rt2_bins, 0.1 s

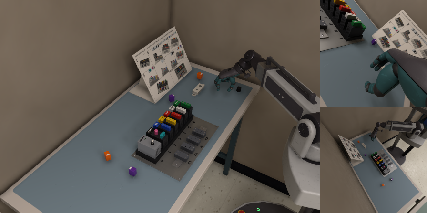R 431 -437 113, 1 1 -100, 100 4 1, 41, tips 15 19 122, 24 76 123, 6 76 123, -9 31 78, -18 32 70. Base. Camera 448 968 1142, 18 -74 -65, -97 -24 1

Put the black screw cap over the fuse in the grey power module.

0 118 111 126 128 128 132 141 128 128 128 128 128 128 128 128 128 128 128 128 128 128 128 128 128 128
